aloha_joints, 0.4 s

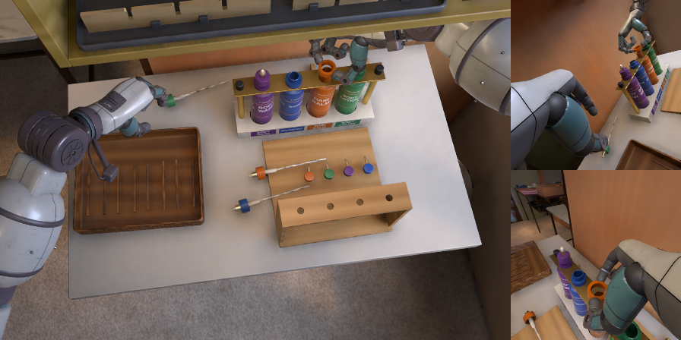R joints 116 46 -106 79 133 -43 -11, 822 -152 225, -29 41 -86, 82 57 0, 19, tips 25 31 133, 26 85 135, 9 56 80. L joints 63 54 -29 110 73 -58 -5, 742 234 268, 23 -21 -95, -71 63 -31, 24, tips 22 -27 153, 22 -89 155, 9 -55 93. Torso joints 482. Base. Camera 263 77 1195, 33 -4 -94, -13 -99 0
[1.093, 0.940, -0.512, 1.923, 1.278, -1.018, -0.096, 0.21, 0.022, -0.027, 0.153, 0.022, -0.089, 0.155, 0.009, -0.055, 0.093, 2.032, 0.794, -1.854, 1.384, 2.320, -0.756, -0.199, 0.16, 0.025, 0.031, 0.133, 0.026, 0.085, 0.135, 0.009, 0.056, 0.080, 0.482, 0.000, 0.000, 0.000]

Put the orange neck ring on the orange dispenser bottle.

[1.093, 0.940, -0.512, 1.922, 1.278, -1.018, -0.096, 0.21, 0.022, -0.027, 0.153, 0.022, -0.089, 0.155, 0.009, -0.055, 0.092, 2.026, 0.794, -1.850, 1.379, 2.319, -0.754, -0.209, 0.13, 0.025, 0.032, 0.132, 0.026, 0.081, 0.134, 0.009, 0.055, 0.081, 0.482, 0.000, 0.000, 0.000]
